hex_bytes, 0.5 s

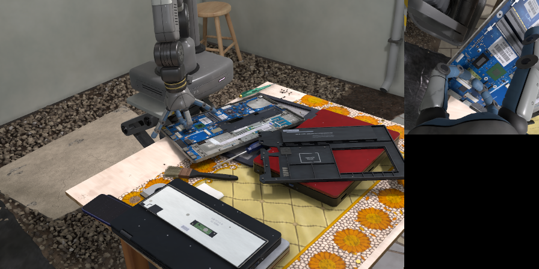R -99 679 1167, 9 100 4, 44 0 -90, 6, tips 0 -11 110, 96 0 108, 0 9 109, -96 0 109. Camera 1410, -4 52 85, 100 7 0

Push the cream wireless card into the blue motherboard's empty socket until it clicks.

7F67FA887800800800E3A8007F980480080080080080B80A800800800
